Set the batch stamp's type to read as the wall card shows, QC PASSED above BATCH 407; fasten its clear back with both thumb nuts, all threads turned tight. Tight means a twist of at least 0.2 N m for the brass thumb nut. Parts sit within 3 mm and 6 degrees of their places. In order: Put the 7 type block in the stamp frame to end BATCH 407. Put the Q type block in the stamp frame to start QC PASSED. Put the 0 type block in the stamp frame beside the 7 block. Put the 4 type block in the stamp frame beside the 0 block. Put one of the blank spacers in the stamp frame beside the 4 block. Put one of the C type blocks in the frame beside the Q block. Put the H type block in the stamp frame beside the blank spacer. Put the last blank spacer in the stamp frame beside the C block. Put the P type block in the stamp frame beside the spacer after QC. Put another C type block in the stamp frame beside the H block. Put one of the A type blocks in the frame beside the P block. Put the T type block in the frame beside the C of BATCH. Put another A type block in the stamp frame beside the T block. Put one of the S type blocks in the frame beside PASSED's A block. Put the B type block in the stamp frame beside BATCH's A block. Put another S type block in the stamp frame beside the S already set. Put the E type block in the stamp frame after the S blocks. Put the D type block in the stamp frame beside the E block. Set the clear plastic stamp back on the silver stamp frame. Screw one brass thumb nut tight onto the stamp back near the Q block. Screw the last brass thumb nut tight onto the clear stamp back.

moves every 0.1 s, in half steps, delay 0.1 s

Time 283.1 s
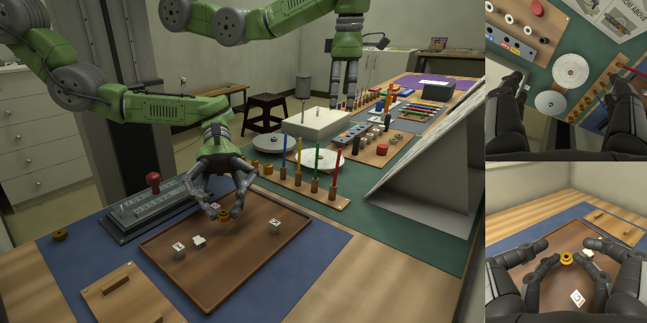C527 R490578352510545411401500489045t518469630i518531630m482518650r482482650e409533406 L562547422500600500474500403126t518574647i518426647m482426647r482574647e496506455

R504496486546502506500
R507496484558500506500
R509498482566500506500
R509500482568500508500
R509502482570500508500
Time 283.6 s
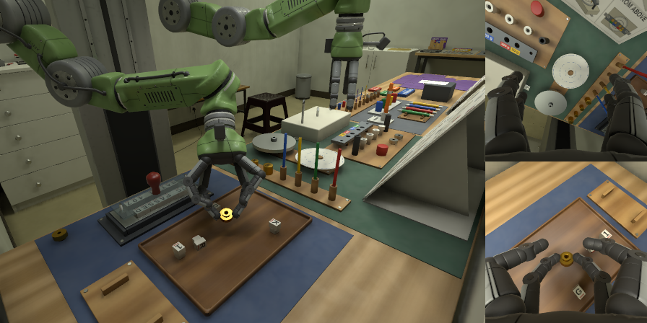C527 R492579349506580440401500490045t518469630i518531630m482518650r482482650e412529402 L562547422500600500474500403126t518574647i518426647m482426647r482574647e496506455

R509504484570500506500
R509506484570500506500
R509506484570500506500
R508508486570500506500
R506508488568500506500
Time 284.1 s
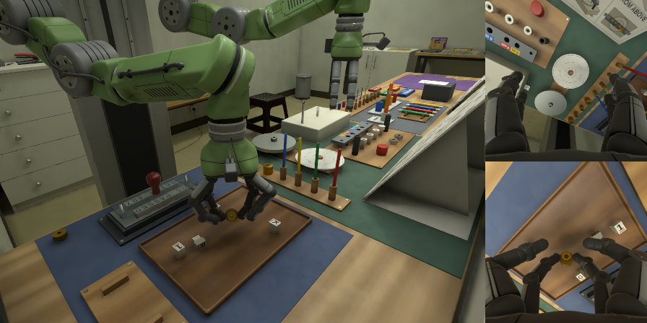C527 R495581346500600498401500489045t518469630i518531630m482518650r482482650e426521388 L562547422500600500474500403126t518574647i518426647m482426647r482574647e496506455

R506508490562500506500
R504506492550500506500
R502504496534500503500
R498502498518500501500
R496502500
